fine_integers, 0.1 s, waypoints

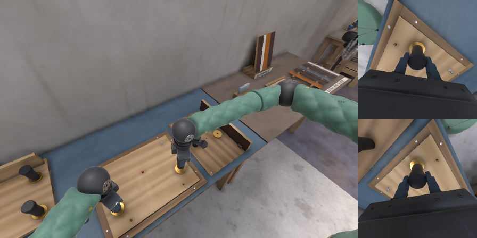R 640 63 117, 0 0 -100, -91 42 0, 42. L 634 384 95, 0 0 -100, 92 39 0, 42. Base. Camera 344 298 795, 55 -39 -74, -55 -84 3
64025,6343,11671,16887,-26461,-27,4211,63376,38441,9505,-17342,-26175,-9,4212,0,0,0

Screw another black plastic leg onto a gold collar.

64072,6249,11406,16775,-26489,-34,3258,63430,38396,9441,-17562,-26105,-23,3223,-8,67,-5
